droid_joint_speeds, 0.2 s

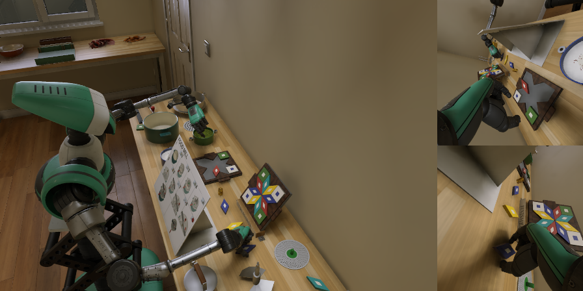R joints 43 48 -31 82 83 -60 -82, 607 -285 16, 45 -8 -89, 17 99 0, 27, tips 15 18 125, 14 76 125, 6 43 74, -10 40 66, -21 39 60. L joints 50 64 -25 95 104 -79 -85, 533 308 176, 46 -4 -89, 9 100 0, 28, tips 15 -17 124, 15 -77 125, 6 -44 74, -10 -40 66, -21 -39 60. Torso joints 235. Base. Camera 382 -1036 1073, 14 80 -59, 98 -18 -2

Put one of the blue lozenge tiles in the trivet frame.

[0.00, 0.00, 0.00, 0.00, 0.00, 0.00, 0.00, 0.97, 0.000, 0.026, 0.000, 0.005, -0.027, 0.000, 0.000, 0.000, 0.000, 0.000, 0.000, 0.000, 0.000, 0.000, 0.000, 0.00, 0.00, 0.00, 0.00, 0.00, 0.00, 0.00, 0.71, 0.000, 0.000, 0.000, 0.000, 0.000, 0.000, 0.000, 0.000, 0.000, 0.000, 0.000, 0.000, 0.000, 0.000, 0.000, 0.000, 0.000, 0.000, 0.00]
